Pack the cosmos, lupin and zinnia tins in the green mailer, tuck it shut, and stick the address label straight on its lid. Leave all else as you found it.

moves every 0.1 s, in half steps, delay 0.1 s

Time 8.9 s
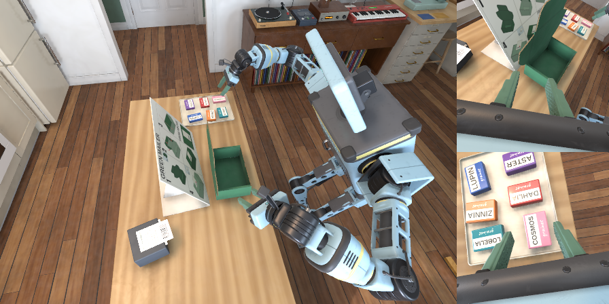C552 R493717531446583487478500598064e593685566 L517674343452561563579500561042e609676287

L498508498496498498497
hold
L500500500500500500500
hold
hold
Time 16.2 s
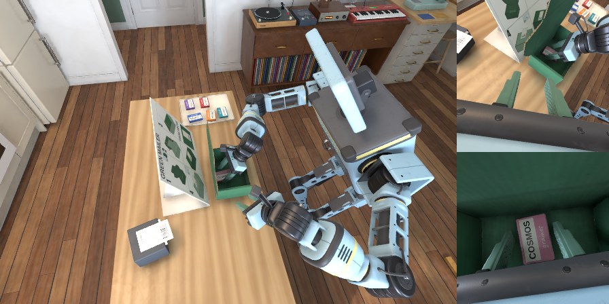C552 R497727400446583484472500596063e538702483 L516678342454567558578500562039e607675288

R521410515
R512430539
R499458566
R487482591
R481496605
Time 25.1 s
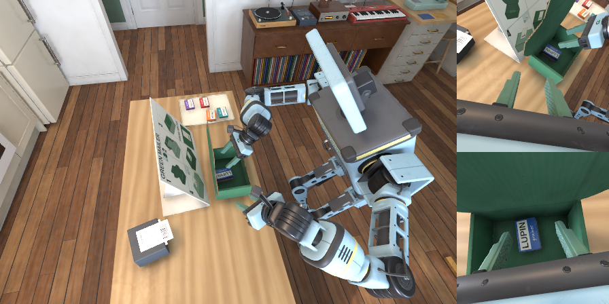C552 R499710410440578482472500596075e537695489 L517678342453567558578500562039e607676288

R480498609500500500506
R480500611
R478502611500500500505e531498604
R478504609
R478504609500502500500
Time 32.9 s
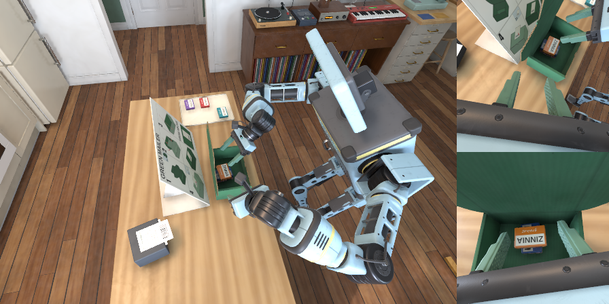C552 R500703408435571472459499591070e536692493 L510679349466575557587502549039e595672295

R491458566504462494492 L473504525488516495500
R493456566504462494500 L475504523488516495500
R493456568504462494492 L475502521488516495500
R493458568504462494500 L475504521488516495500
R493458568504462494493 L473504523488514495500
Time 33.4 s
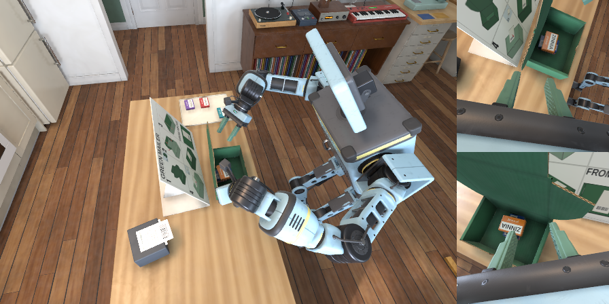C552 R498691427452575455430498572053e541688515 L503680355479582553594502535039e583668307

R493460564504462496500 L473504523488514495500
R489462560504462496496 L473502523488516495500
R486470547506462494500 L473502521488516495500
R480478533508462496500 L475504519490514495500
R477488513510462497500 L485504513494510498500
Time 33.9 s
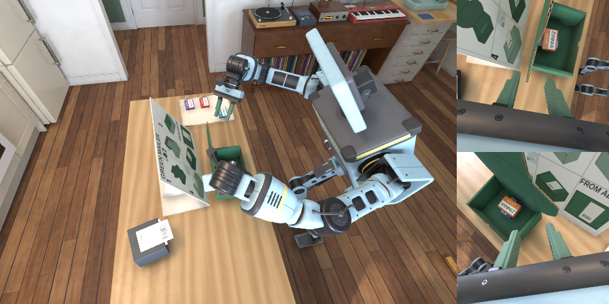C552 R496682442473579445410499543042e544684524 L496680361490588546598500521039e572662323

R472496499510462497500
R469502488512464499500
R467506484512464499500
R465506482512464499500
R463506482512464501500
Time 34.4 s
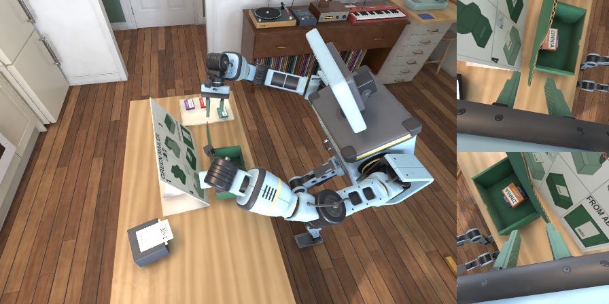C552 R488681441495585447400499509042e540679513 L494681362492589545598500518039e570661328

R463506482512464501500
R467506484512466501500
R480504491508480500500
R492502498
hold
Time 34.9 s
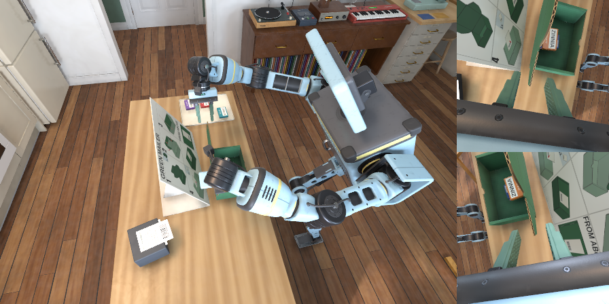C552 R480683437508589455402500482042e537669493 L494681362492589545598500518039e570661328

hold
R505526486500500500486 L497526510500500500488
R507550474500500500477 L493550520500500500478
R505556472 L493556524
R505544478 L495544522
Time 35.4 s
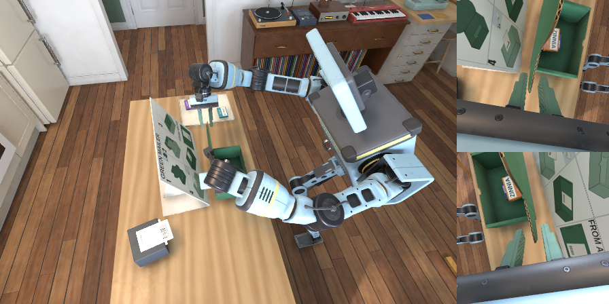C552 R481690434508589456402500482021e536673494 L493688365492589545598500518017e569664327

R505526486 L499526514
hold
hold
R500500500500500500482 L500500500500500500482
hold
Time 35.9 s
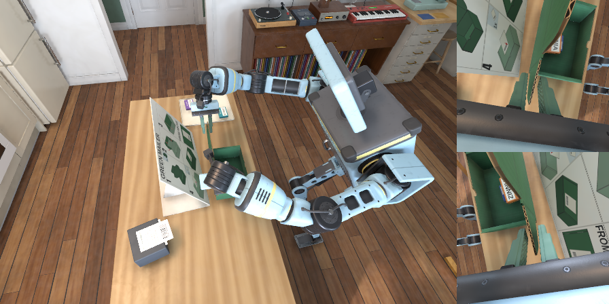C552 R482694431508589455402500483019e536677494 L493692367492589545598500518017e569668326

hold
hold
hold
hold
R504500500500514500504 L502500500500484500504
R510500501500530500500 L508500502500468500500
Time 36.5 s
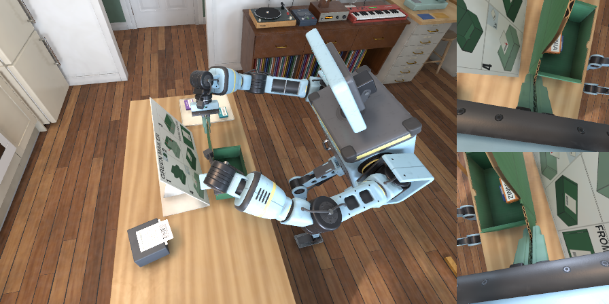C552 R482694431507589455401500484002e536677494 L493692367491589545598500519002e569668326

R512500501500538500500 L512500505500462500500
R512500499500538500500 L510500505500462498500e522498467
R512500499500536500500 L508500504502464498500e521492471
R512500497500536500500 L508500504500464500500
R510500497500538500500 L508500506500462500500
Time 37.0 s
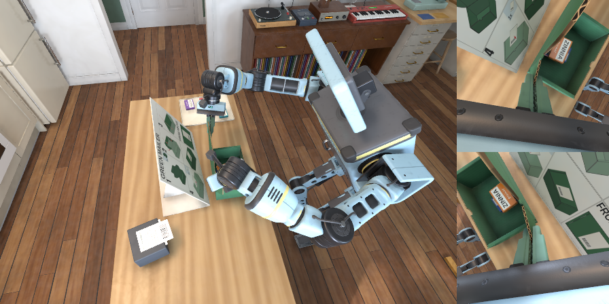C552 R485694431492589456402500517003e537681503 L495692368477589539586500551002e575668317

R510500497500538500500 L508500506500462498500
R510500495500538500500 L508500508500462498500
R510500495500538500500 L508500508500462498500
R510500493500536500500 L506500508500464498500
R508500492500536500500 L506500508500464498500
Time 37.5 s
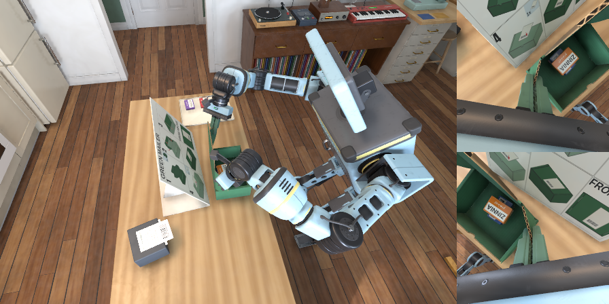C552 R487694430477589461414500551003e538682508 L497692370464589529563500578002e578666313

R508500492500536500500 L506502508500462498500
R508500492500536500500 L505502510500462500500
R508500492500538502500 L505502510500464500500
R508502490500538502500 L505502510500464500500
R510502491500536504500 L507504510500464500500
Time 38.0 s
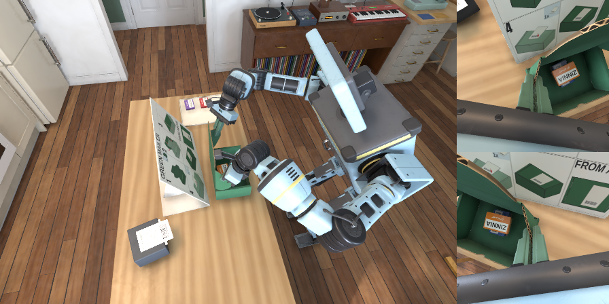C552 R490694428464589471436500577003e538681507 L499692372456588515533501594002e579662313

R512504491500536504500 L509504510500464502500
R516506491498534508500 L513508513500464506500
R518508493497534510500 L517510513499466510500
R522514493497532514500 L523516513499468512500e502488504
R526518495495530516500e500506502 L527520513499470516500
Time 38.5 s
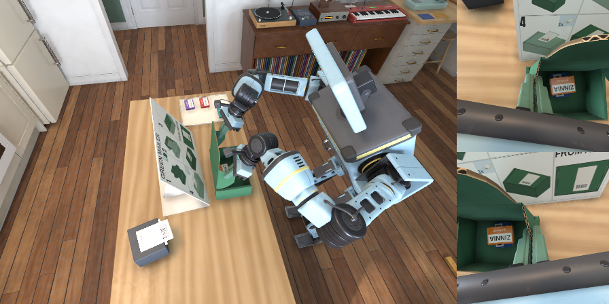C552 R494695427450585483466498594003e537681504 L502693375446584498500502600002e578659315

R530526498491524520500 L533528512501474520500
R530532498491520524500 L533534512503480524500
R532540500491514528500 L536544510501486526500
R530546502490508530504 L534550508498492530504
R524550503490502532500 L530556506496496532500
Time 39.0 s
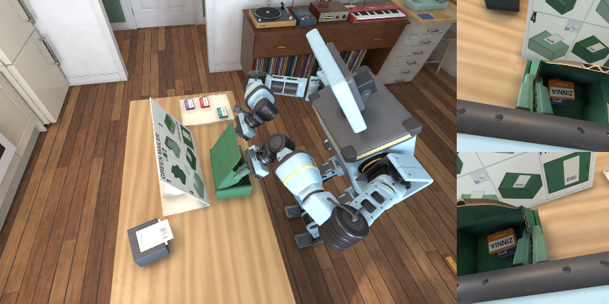C552 R502702426427568488485501599003e538685506 L511699378428568486480499598003e579659314

R520550503492498530500e509528520 L524556503496500530500
R510534501497498518500e505512514 L514542501497500518500
R502514498e502504506 L504522500500500504500
Re500500504 L498510498
hold
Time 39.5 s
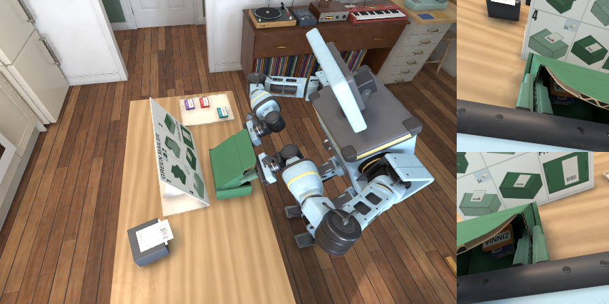C552 R506709427416552486485503599003e539691510 L516707379416552484480497598002e578665313

R498502500
hold
hold
R498502498500500498517 L496508498500500496490
hold
hold
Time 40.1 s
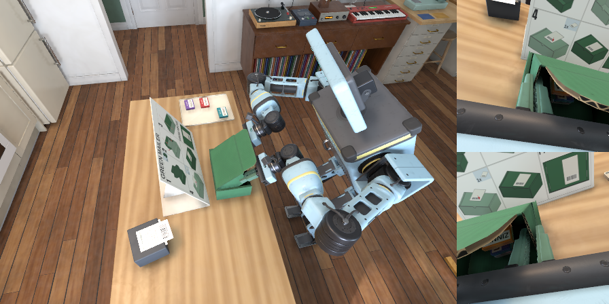C552 R506709427416553486484502599019e539691510 L516707379416552484480497598002e578665313

hold
R518490505498494496500
R551468515497486490500
R557458529495478486504
R532468546493474486500
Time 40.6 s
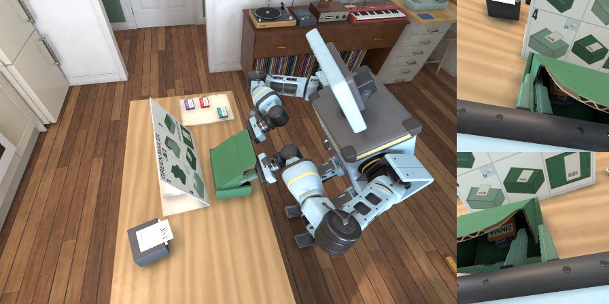C552 R513705428420557479478505597020e540690513 L516707379416552484480497598002e578665313

R497482554491472484520
R471490557491470484500
R454494548491470484526e561492595
R444498537491470484500e547496562
R437500523491470482527e526502533 L498508498500502498500
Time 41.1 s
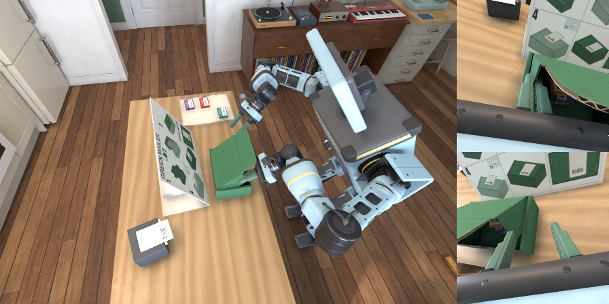C552 R508701442438564455455517587063e553688538 L516707379416552484480497598002e578665313

R433504511491470482500e508504508 L500512500500502502500
R436504497489470483525 L500514500500500504500
R441506485489472483500 L500514500500500504500
R445508471491472484500 L500514500498502504500
R454512456493472484500 L500516500498502504500
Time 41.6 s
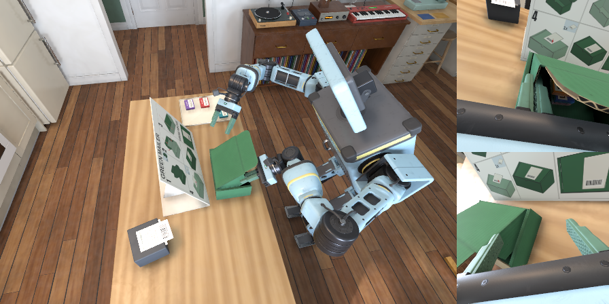C552 R491702442464567435437534570102e554689539 L516708379413547484480497598002e577667313

R465518440493472484500 L500516500500502504500
R476522427493472486500 L500516500500500506500e496510502
R488524415491472484500 L500514500500500504500e496506502
R503524406491472484500 Le500502498
R521522403491474482500
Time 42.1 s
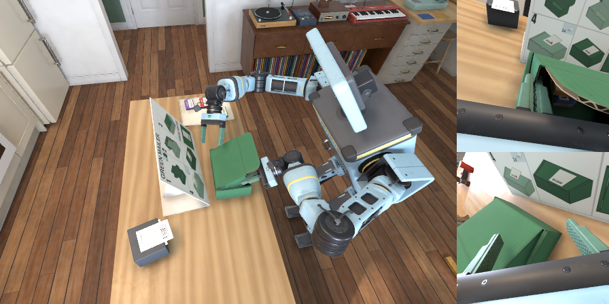C552 R485707423494565424428550548102e543693518 L517710379410540483480496598002e576669314

R539524406493476482500
R538518430493482486500
R522518469496492492500
R508512496 L498506500500502496518
hold
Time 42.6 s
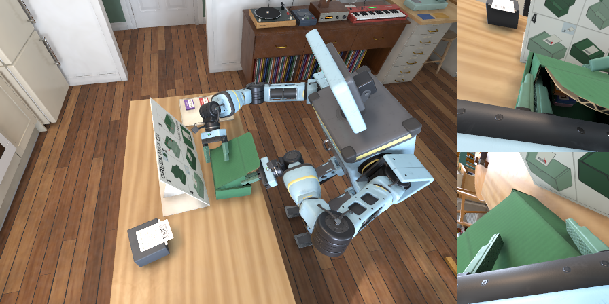C552 R492712406514560421428561533102e538698501 L517710379410540484480496598002e576669314

hold
hold
L514500501500500494500
L542496506501500486500
L557492521503504480490
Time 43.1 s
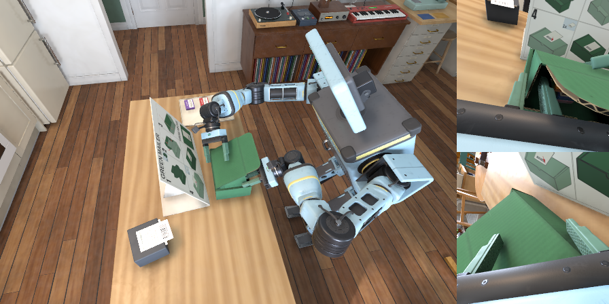C552 R492712406514560421428561534102e538698502 L519711379412544484481497598020e577669314

L552486541507510476500e499474510
L541482560513514475481
L536478574517516479500
L534474576519520483500
L534472572519524483500e495490510
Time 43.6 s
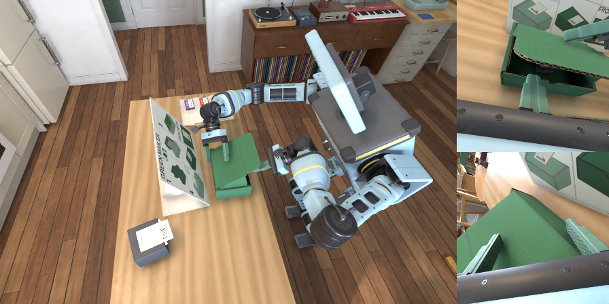C552 R492713406514560421428561534102e538699502 L531707394421561500491489599000e576664317

L535468568521526487500e500490506
L531462566524524491500e502492498
L521456559526524491500
L505446552526524493500
L484442543526524495500
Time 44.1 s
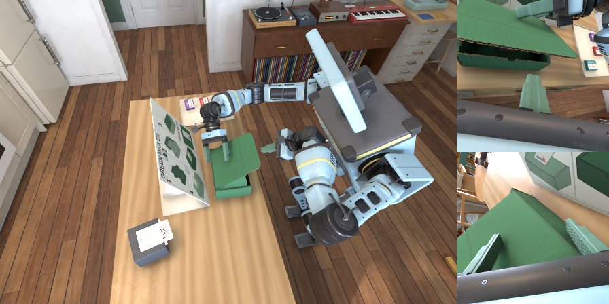C552 R492713406514560421428561534102e538698502 L539696411431566530511468594000e575662318

L460438534528526493500
L457450522522522495500
L476474509512510499500e504506492
Le504496494
hold
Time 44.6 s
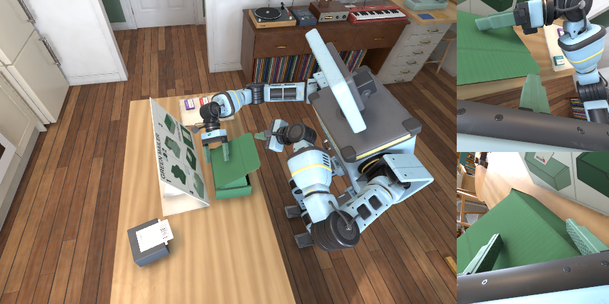C552 R492713406514560421428561534102e538698502 L532685418440561552524452584000e577666314

hold
R502504500502504498500 L494512498500502502500
R504504502502506494500 L490522497
L490520497500502502500
R502502500500502498500 L492514498
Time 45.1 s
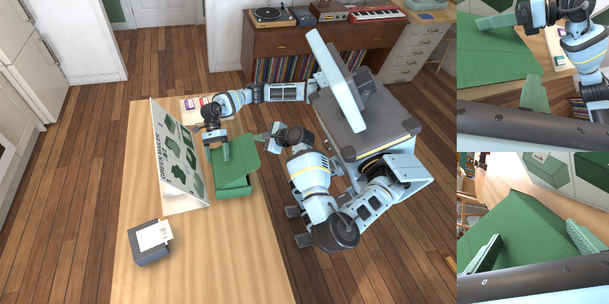C552 R492713407513560421431563536102e539698502 L531688417440561552526452584000e577667314

R500502500 L498518500498500508500
L504530500497498514500
L504540500497498518500
L500546498495498520500
L492550498495498522500
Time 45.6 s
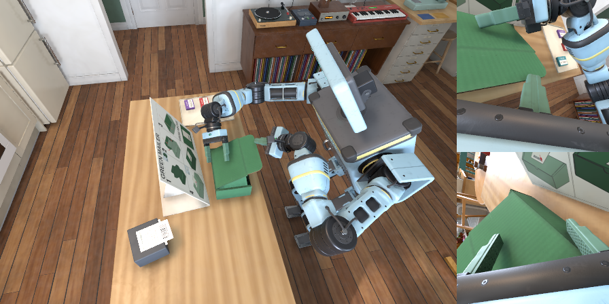C552 R492713407512560421431562536103e539698503 L532693418434554552531457585000e577672313

R502500500500500496500 L484554497495498522500e496544498
R504500498500502494500 L474556495497498518500e500544496
R506500498 L466554494497498512500e500542498
R504500498 L458548492e500536502
R504500500500500494500 L448540489e502532498
